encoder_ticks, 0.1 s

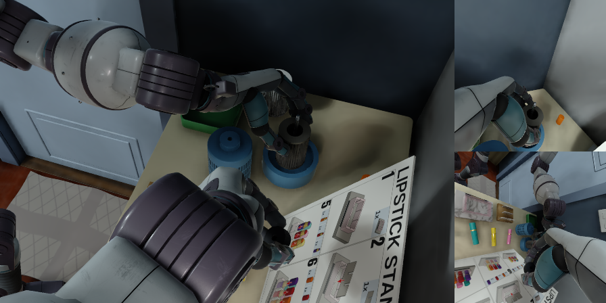R joints 98 70 -94 116 93 -43 -76, 651 -262 257, 61 -5 -79, -20 96 -22, 20, tips 21 38 153, 34 78 154, 9 79 154. L joints 37 13 -41 104 -18 -80 109, 743 -1 111, 53 -39 -75, -60 -80 -1, 52, tips 21 -21 153, 34 -94 155, 9 -94 154. Torso joints 540. Base. Camera 565 -497 785, 8 57 -82, 99 -13 0
3157,2840,982,3363,3104,1563,1188,20,21,38,153,34,78,154,9,79,154,2467,2199,1580,3226,1848,1134,3291,52,21,-21,153,34,-94,155,9,-94,154,540,0,0,2048

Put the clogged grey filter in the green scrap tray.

3158,2840,982,3363,3104,1563,1188,5,22,52,149,32,70,152,9,73,152,2468,2199,1580,3227,1849,1133,3290,35,22,-34,151,33,-88,154,9,-89,153,540,0,0,2048
